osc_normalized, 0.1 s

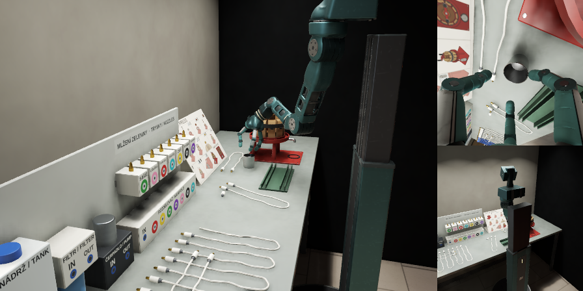R 395 -319 107, 21 21 -95, -95 27 -15, 75, tips 0 -46 153, 40 23 152, -40 23 152. Base. Camera 175 1408 637, 20 -94 -29, -98 -21 -1

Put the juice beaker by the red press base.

[-0.001, -0.003, -0.060, 0.000, 0.000, 0.000, -0.03, 0.000, 0.000, 0.000, 0.000, 0.000, 0.000, 0.000, 0.000, 0.000, 0.000, 0.000, 0.000]
